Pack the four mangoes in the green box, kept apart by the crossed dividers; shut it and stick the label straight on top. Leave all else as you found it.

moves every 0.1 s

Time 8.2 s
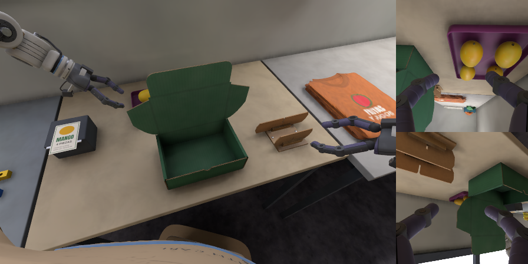C553 R580588313440562551435500424064t500460646i500540647e639518229 L435599360563576512471509595064t500541646i500460646e381536296 E513552

hold
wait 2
L505505500500501500500
L510512503500502500500
L516518505500503500500
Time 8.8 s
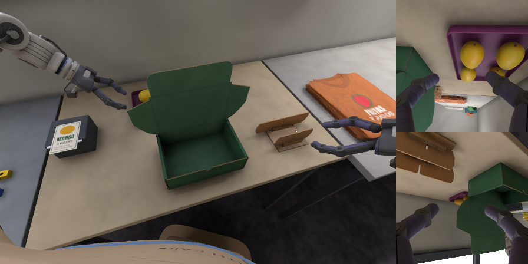C553 R580588313440562551435500424064t500460646i500540647e639518229 L437601361563576512472509596064t500541646i500460646e383537298 E513552

L520522506500504500500
L518521505500504500500
L513516504501503500500
L507508501
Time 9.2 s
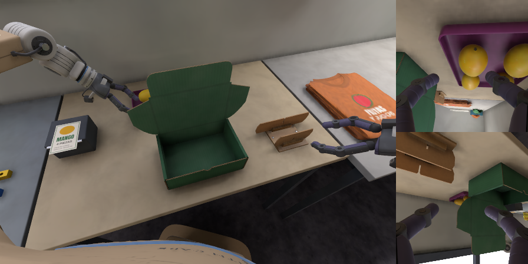C553 R580588313440562551435500424064t500460646i500540647e639518229 L444611363564576508478509597064t500541646i500460646e389541304 E513552

L502501499
L499498499500500500500
hold
hold
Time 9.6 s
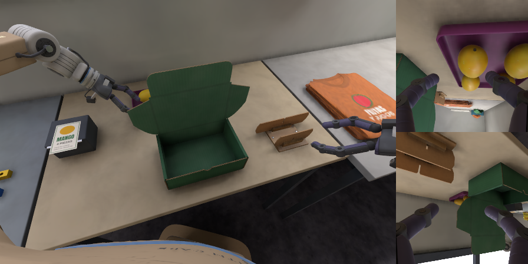C553 R580588313440562551435500424064t500460646i500540647e639518229 L445612364564576508478509597064t500541646i500460646e390542304 E513552

Lt500511500i500509500
Lt500515499i500520500
Lt500514499
Lt500510500i500513500
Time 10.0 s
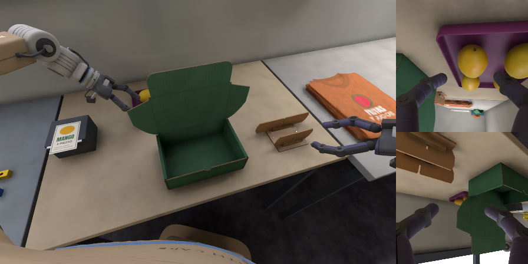C553 R580588313440562551435500424064t500460646i500540647e639518229 L445612364564576508478509597062t500554646i500475647e390541304 E513552

Lt500506500
Lt500506500
Lt500505500
hold
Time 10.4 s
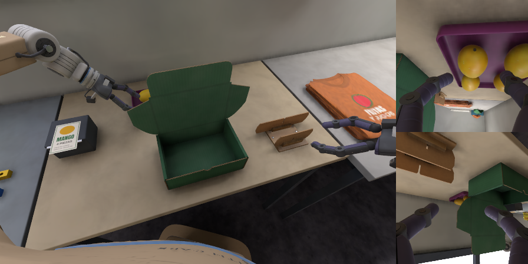C553 R580588313440562551435500424064t500460646i500540647e639518229 L445612364564576508478509597065t500562646i500480647e390541304 E513552

hold
hold
L505504499t500502500
L510509499500499500500
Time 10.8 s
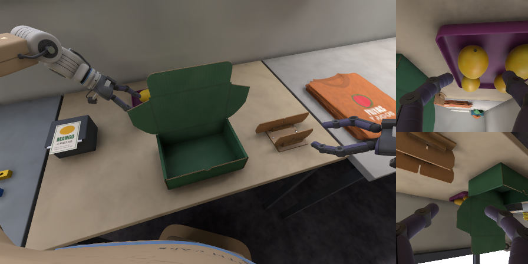C553 R580588313440562551435500424064t500460646i500540647e639518229 L445613364564576508478509597067t500564646i500480647e390542304 E513552

L514513500500498500500t500501500
L515515500
L515516501
L514515501
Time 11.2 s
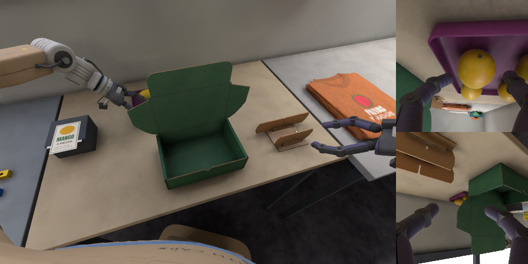C553 R580588313440562551435500424064t500460646i500540647e639518229 L452619364564576508477509597068t500565646i500480647e393546306 E513552

L512513500
L510510500
L505505499
L502501499
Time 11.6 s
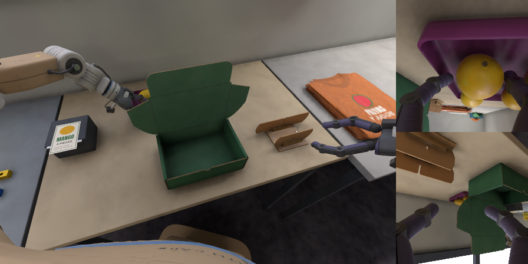C553 R580588313440562551435500424064t500460646i500540647e639518229 L456624365564576508477509597068t500565646i500480647e396549307 E513552

hold
hold
Lt500492501i500506501
Lt500489502i500513495
Lt500489502i500513495
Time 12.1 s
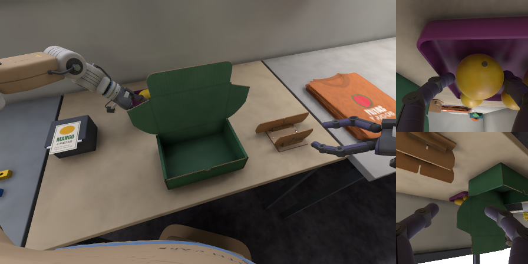C553 R580588313440562551435500424064t500460646i500540647e639518229 L456624365564576509476509597062t500561646i500483647e396549308 E513552

Lt500489501i500513495
Lt500489501i500512494
Lt500490501i500513494
hold
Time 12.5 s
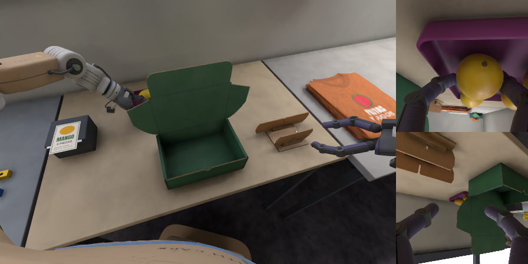C553 R580588313440562551435500424064t500460646i500540647e639518229 L456624365564576509476509597048t500553648i500488645e396549307 E513552

hold
hold
L499489498
L498479497
L497467496
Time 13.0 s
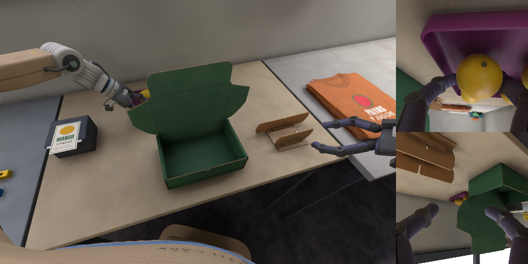C553 R580588313440562551435500424064t500460646i500540647e639518228 L455621365564576509476509597048t500553648i500488645e395547307 E513552

L496459493
L493459484498499501500
L489465473497499502500
L485476461495499503500
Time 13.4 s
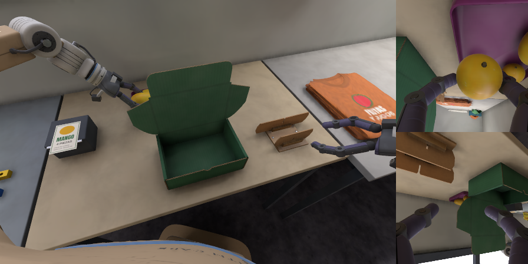C553 R580588313440562551435500424064t500460646i500540647e639518228 L453607360563577509475510596048t500552648i500488645e387540302 E513552

L483487452493499503500
L482493449493498504500
L482495449493498504500
L484494448492499504500
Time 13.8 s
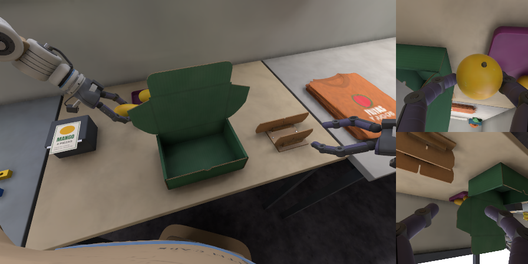C553 R580588313440562551435500424064t500460646i500540647e639518229 L445601338558582503471517594048t500552648i500488645e375538290 E513552

L486494448492499504500
L491493447492498504500
L500492448492498504500
L516491453492498505500
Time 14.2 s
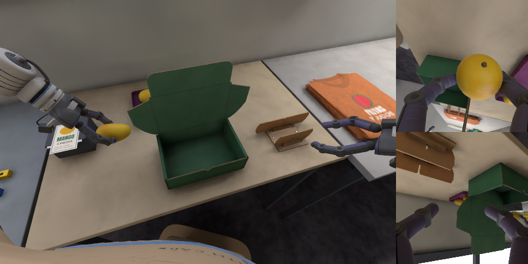C553 R580588313440562551435500424064t500460646i500540647e639518229 L441599316553585496466525591048t500552648i500488645e368537279 E513552

L532491464493497504500e508493514
L545493480496495503500
L552495493499493501500
L552498503502491500500
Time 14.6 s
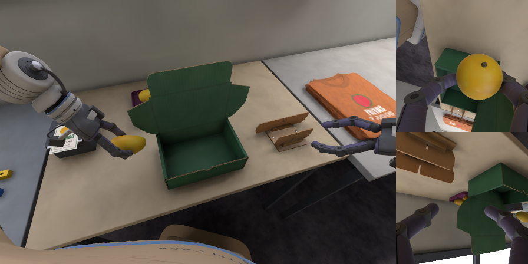C553 R580588313440562551435500424064t500460646i500540647e639518229 L458596307549587495458528586048t500552648i500488645e375535289 E513552

L552500509504490500500
L552500513505490499500
L552500514506489499500
L552500514506489499500e556495534
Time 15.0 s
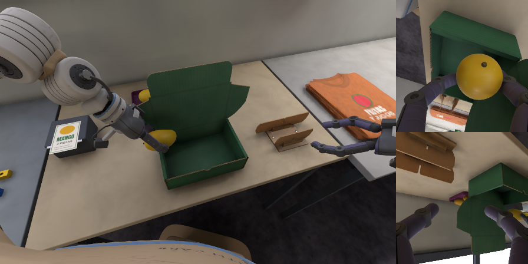C553 R580588313440562551435500424064t500460646i500540647e639518229 L480597313548587508446522581048t500552648i500488645e393534307 E513552

L552500514506489499500e560493529
L551500515506489500500
L551500514506489500500
L547501513505490500500
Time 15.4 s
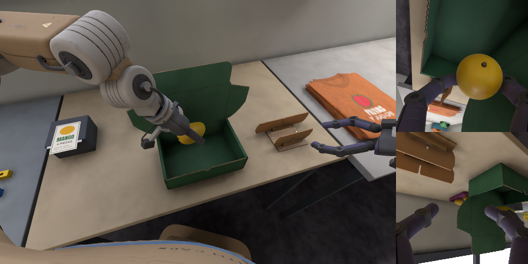C553 R580589313440562551435500424064t500460646i500540647e638518229 L502598319545586522433516573048t500552648i500488645e419531317 E513552

L544500513505491499500
L534500510504493499500
L523500506503495500500
L511499503502497500500
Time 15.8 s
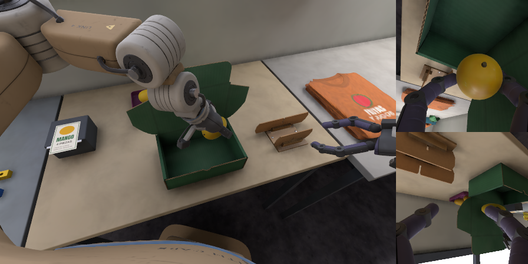C553 R580589313440562551435500424064t500460646i500540647e638518229 L517599324543585531426513566048t500552648i500488645e438531318 E513552

hold
hold
hold
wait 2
L498499500
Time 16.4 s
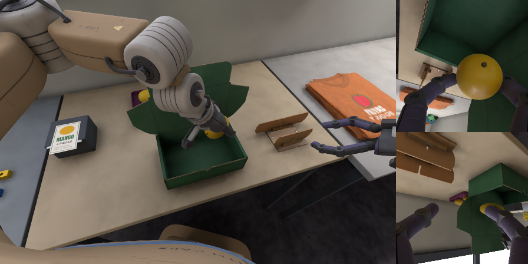C553 R580589313440562551435500424064t500460646i500540647e638518229 L518599325543584533426512566048t500552648i500488645e439531318 E513552

hold
hold
hold
L497506503
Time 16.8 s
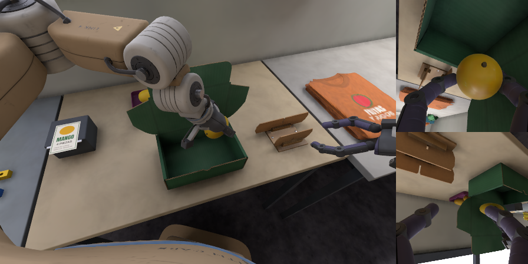C553 R580589313440562551435500424064t500460646i500540647e638518229 L518599325543584533426512566048t500552648i500488645e439531318 E513552

L496515508501500500500
L495522511
L495525511
L496528508e495518500
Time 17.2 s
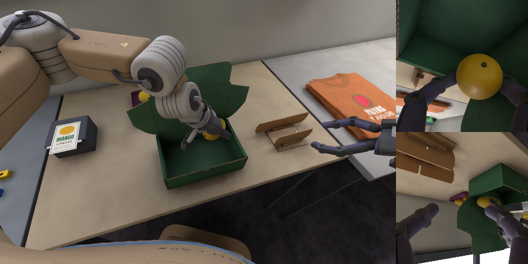C553 R580589313440562551435500424064t500460646i500540647e638518229 L517608329543584533426512566048t500552648i500488645e436538319 E513552

L497529503e498519499
L498527500
L498526499
L498520499
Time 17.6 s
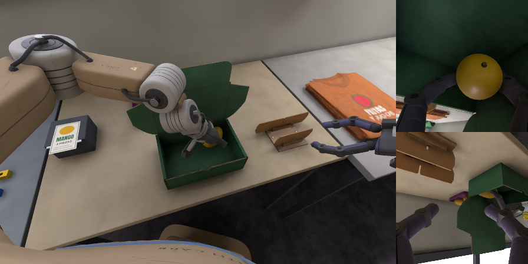C553 R580588313440562551435500424064t500460646i500540647e638518229 L516620330542584533426512566048t500552648i500488645e435546318 E513552

L499513499
L499506499
hold
hold
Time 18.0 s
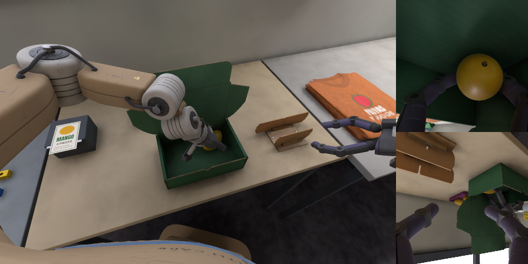C553 R580588313440562551435500424064t500460646i500540647e638518229 L516624330543584533426512566048t500552648i500488644e435549318 E513552

hold
Lt500501500i500494499
L499499499t500501500
Lt500499500i500494499
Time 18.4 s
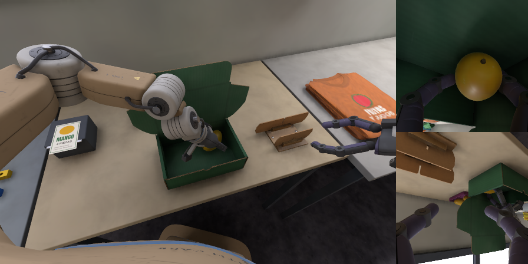C553 R580588313440562551435500424064t500460646i500540647e638518229 L516624330542584533425512566053t500553648i500484644e435549318 E513552

Lt500499500i500493499
Li500494500
Li500496501
Li500499501
hold
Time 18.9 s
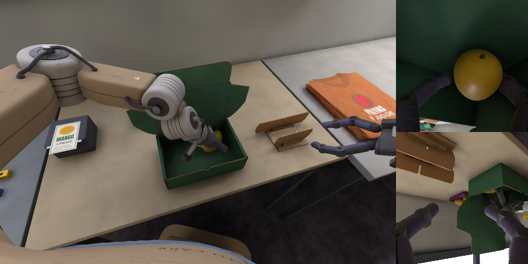C553 R580588313440562551435500424064t500460646i500540647e638518229 L516624330543584533426512566058t500553648i500478644e435549318 E513552

hold
L499490498
L498479496
L498469494
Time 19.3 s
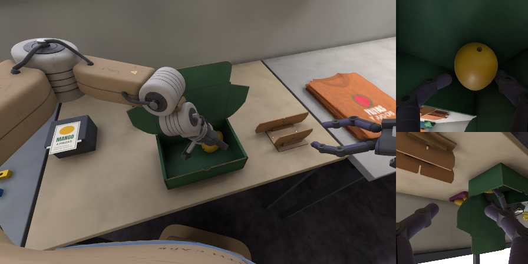C553 R580588313440562551435500424064t500460646i500540647e638518229 L516619329543584533426512566058t500553648i500478644e435547318 E513552

L496463494i500500501
L488461492499502501500i500500502
L477463489498504501500e479470501
L464475486496507500500
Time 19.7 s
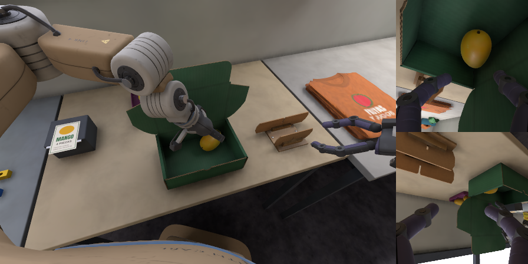C553 R580588313440562551435500424064t500460646i500540647e638518229 L510603326544585530428512568058t500552648i500478646e431535319 E513552

L453487483494509500500i500501501
L447494481494511500500
L448497481494512500500
L448497481493512500500
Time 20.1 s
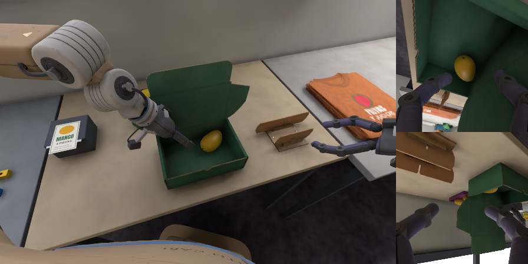C553 R580588313440562551435500424064t500460646i500540647e638518229 L489601318548587516440519578057t500552648i500479647e406534314 E513552

L447497480493511500500
L449497481494511500500
L448497481494512500500
L447497485494512500500
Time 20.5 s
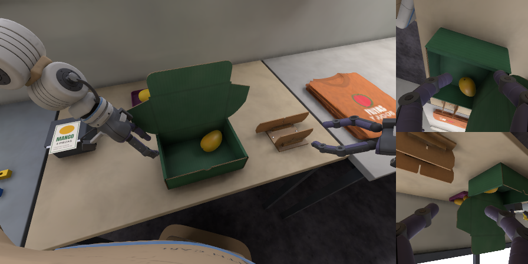C553 R580588313440562551435500424064t500460646i500540647e639518229 L467600310549587501453526584057t500552648i500479647e383536299 E513552

L448497491495512499500
L454499509497511498500e477498472
L462500529500509498500
L475501544503507498500
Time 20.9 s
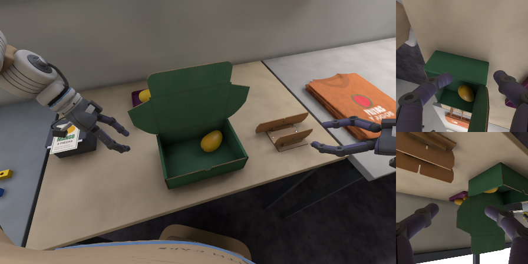C553 R580588313440562551435500424064t500460646i500540647e639518229 L451600315551586492465529589057t500552648i500479647e373536287 E513552

L486502549504504497500
L491502553505503497500
L493502552506503497500
L497503553507503497500
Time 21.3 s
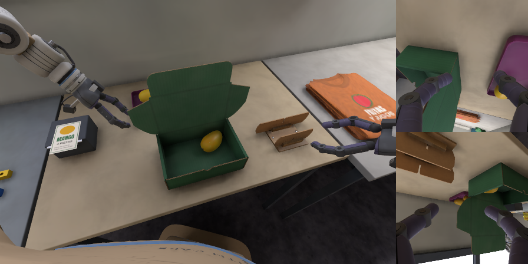C553 R580588313440562551435500424064t500460646i500540647e639518229 L445601339556583494473524593057t500552648i500479647e378536294 E513552

L503504553507503497500
L514507549507503497500
L524510545507503497500
L534512537507503497500
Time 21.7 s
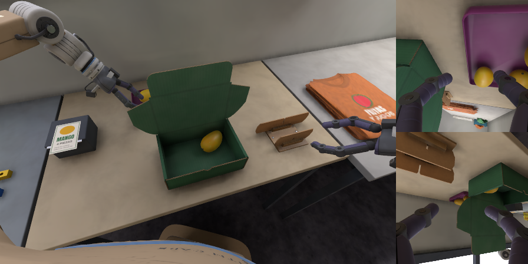C553 R580588313440562551435500424064t500460646i500540647e639518229 L452605360560580498479518596057t500552648i500479647e393537306 E513552

L542513529507503497500
L544513522507503497500
L542512518506502497500
L534510514505501497500
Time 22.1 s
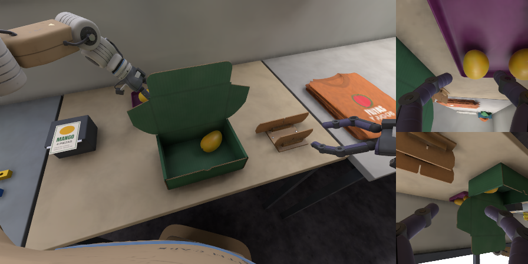C553 R580588313440562551435500424064t500460646i500540647e639518229 L468610369563577501484511598057t500552648i500479647e409541314 E513552

L524507509503501498500
L513503504
L505500501
L500499499
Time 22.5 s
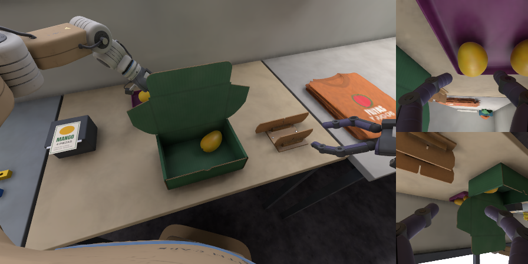C553 R580589313440562551435500424064t500460646i500540647e639518228 L474612372565576502486509599057t500552648i500479647e415543316 E513552

hold
hold
hold
L500499497
hold
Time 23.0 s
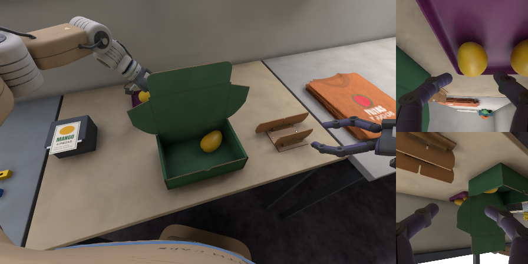C553 R580589313440562551435500424064t500460646i500540647e639518228 L474612371564576503485509599057t500552648i500479647e415543316 E513552

hold
hold
Lt500509498i500501500
hold
hold
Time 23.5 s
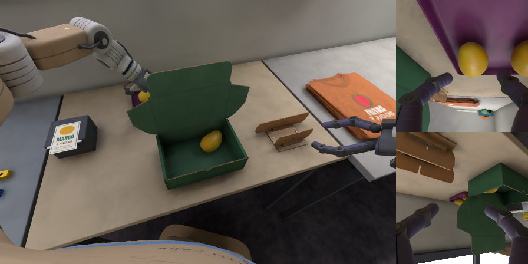C553 R580589313440562551435500424064t500460646i500540647e639518228 L475612371564576503485509599061t500557647i500479647e414543316 E513552

Lt500504500i500501500
hold
Lt500502500
Lt500503500
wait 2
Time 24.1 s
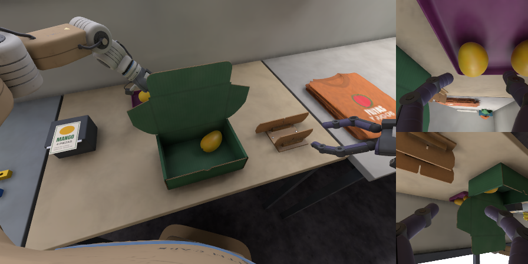C553 R580589313440562551435500424064t500460646i500540647e639518228 L475612371564576503485509599069t500565646i500480647e414543316 E513552

L504504498500498500500
L508510498500497500500
L511514497501497500500
L512516498501496500500
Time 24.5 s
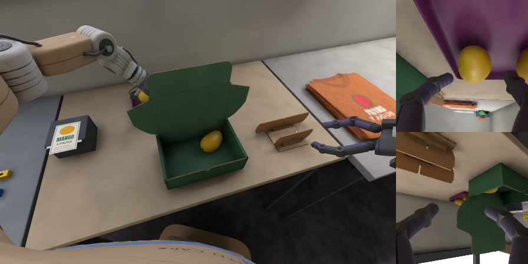C553 R580589313440562551435500424064t500460646i500540647e639518228 L478617371564577505482509598069t500566646i500480647e415546316 E513552

L512515499
L512514499
L511513499
L510510500
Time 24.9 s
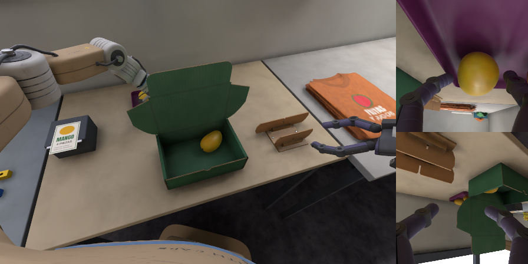C553 R580589313440562551435500424064t500460646i500540647e638518229 L483623372564576506480509598068t500566646i500481646e419550316 E513552

L505505499
Li500498501
Li500494502
Li500492503
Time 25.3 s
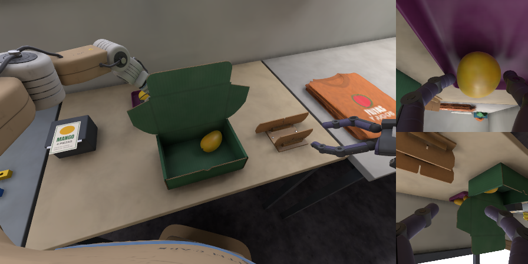C553 R580589313440562551435500424064t500460646i500540647e639518229 L484624372564576506480509598066t500566646i500483645e421551316 E513552

Li500490503
Lt500492501i500496502
Lt500489502i500499501
Lt500489502i500513495
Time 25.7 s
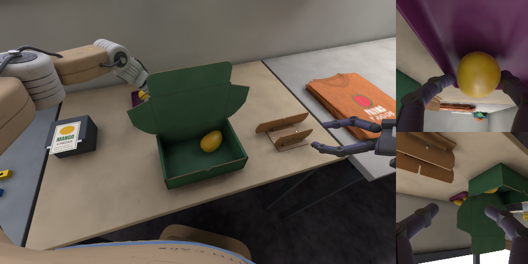C553 R580589313440562551435500424064t500460646i500540647e639518229 L484624372564576506480509598058t500558647i500484646e421551316 E513552

Lt500489501
Lt500488501
hold
Li500509497
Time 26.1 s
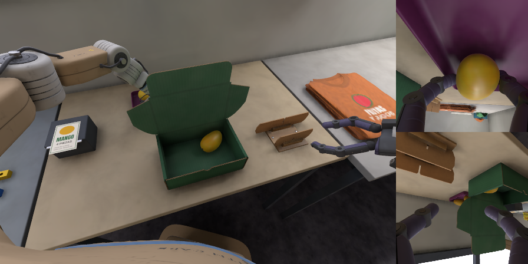C553 R580589313440562551435500424064t500460646i500540647e638518228 L484624372564576507480508598050t500554648i500487644e421551316 E513552

Li500510497
Li500511496
Lt500492501
hold
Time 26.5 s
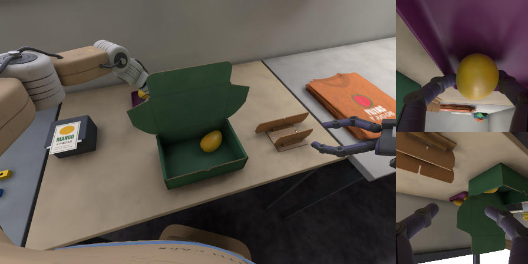C553 R580588313440562551435500424064t500460646i500540647e638518228 L484624372564576507480508598049t500553648i500488644e421551316 E513552

hold
hold
hold
hold
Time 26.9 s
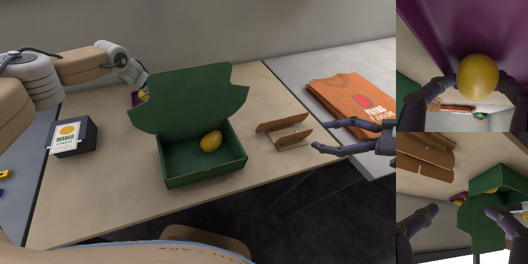C553 R580589313440562551435500424064t500460646i500540647e638518228 L484624372564576507480508598049t500553648i500488644e421551316 E513552

L499490498
L498480497
L496469496
L494461495
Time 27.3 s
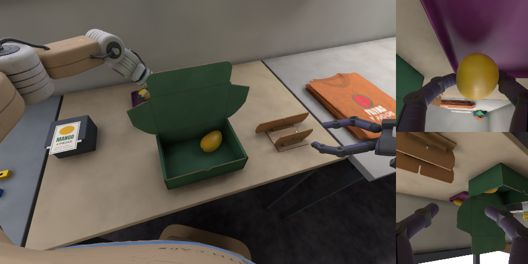C553 R580588313440562551435500424064t500460646i500540647e639518228 L483615371564576507480508598049t500553648i500488644e417548316 E513552

L487460489499500500500
L478464482498499501500e470480493
L469476474496499502500e466485489
L462487468495499503500e463491484
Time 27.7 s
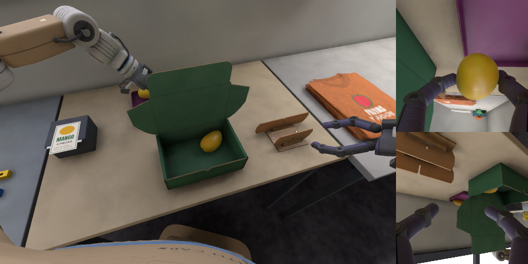C553 R580589313440562551435500424064t500460646i500540647e639518228 L473603363562578505478511597049t500553648i500488644e404540312 E513552

L459494465495498503500e461496480
L460496464495498503500
L459495464495499502500
L459496465495499502500
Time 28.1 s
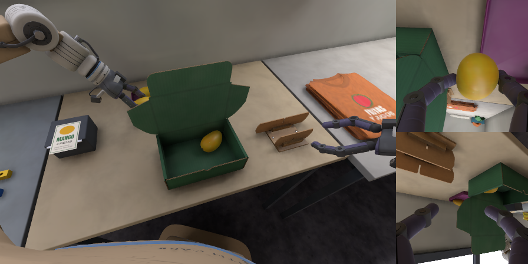C553 R580588313440562551435500424064t500460646i500540647e639518229 L456601348559581502474516595049t500553648i500488644e387539302 E513552

L459496465495498503500
L461495464494498503500
L465494461494498503500
L471494458494499504500
